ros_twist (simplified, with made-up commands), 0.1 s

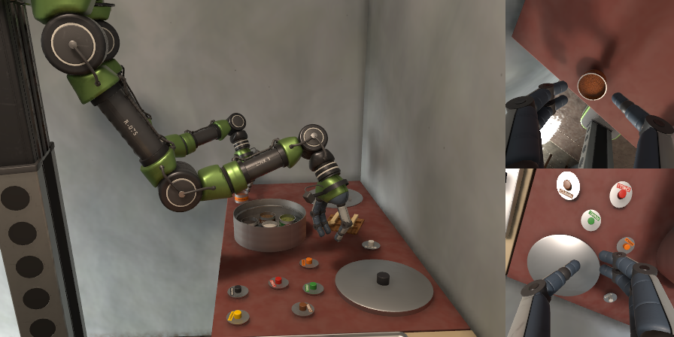R 629 -282 953, 1 0 -100, -38 92 0, 27, tips 0 -23 145, 12 22 147, -12 21 147. L 546 368 875, -7 16 -99, 39 -90 -17, 64, tips 0 42 145, 12 -40 147, -12 -40 147. Base. Camera 196 -1204 1448, 23 92 -30, 97 -26 -3

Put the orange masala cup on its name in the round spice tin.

right_twist: {linear: {x: 0.000, y: 0.000, z: 0.000}, angular: {x: 0.00, y: 0.00, z: 0.00}}
right_gripper: {position: 0.027}
right_thumb: {thumb_x: 0.000, thumb_y: 0.000, thumb_z: 0.000}
right_index: {index_x: 0.000, index_y: 0.000, index_z: 0.000}
right_middle: {middle_x: 0.000, middle_y: 0.000, middle_z: 0.000}
left_twist: {linear: {x: 0.000, y: 0.000, z: 0.000}, angular: {x: 0.00, y: 0.00, z: 0.00}}
left_gripper: {position: 0.065}
left_thumb: {thumb_x: 0.000, thumb_y: 0.000, thumb_z: 0.000}
left_index: {index_x: 0.000, index_y: 0.000, index_z: 0.000}
left_middle: {middle_x: 0.000, middle_y: 0.000, middle_z: 0.000}
cmd_vel: {linear: {x: 0.000, y: 0.000}, angular: {z: 0.00}}
